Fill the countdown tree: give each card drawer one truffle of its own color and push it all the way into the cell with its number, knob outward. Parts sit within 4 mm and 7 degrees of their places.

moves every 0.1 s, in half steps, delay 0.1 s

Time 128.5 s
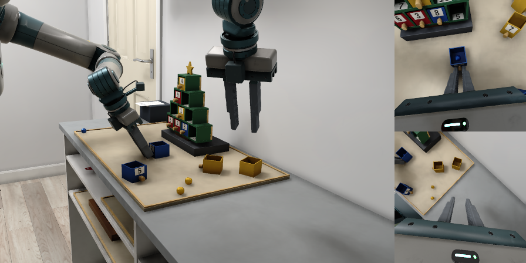C515 R529545445516593534591500458034e472420385 L466590525542587526553500415012e417523589

L499462502e514456508
L501430506e523420512
L502406511500502500500e522404517
L506398522e511410526
L508400533e498422533
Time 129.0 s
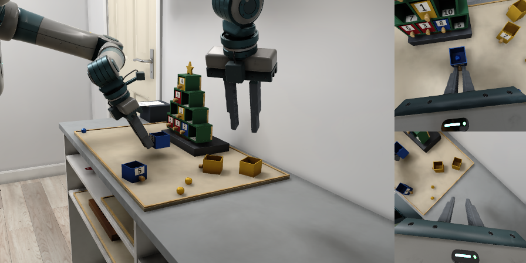C515 R529545445516593534591500458034e472420385 L467580526543587526552500415012e419515590

L512402547499502502500e485424544
L515400556
L518404559499502502500
L520412557
L526428552500502500500
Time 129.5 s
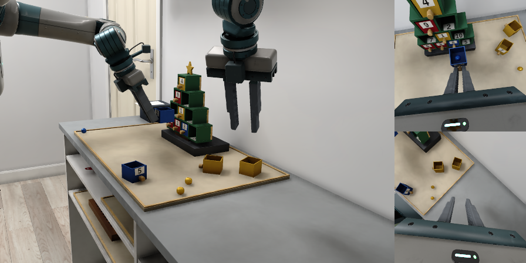C515 R529545445515593534591500458034e472420385 L470562535542587525551500414012e417500598

L532446547500502500500
L532464537
L527480528
L518490516
hold
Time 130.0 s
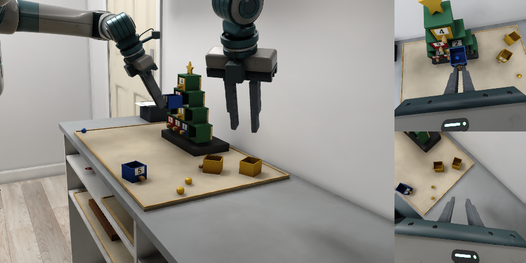C515 R529545445516593534591500458034e472420385 L475554542542587524550500414012e413493603

hold
hold
hold
L502498504
L507498508502500501500
L516498512
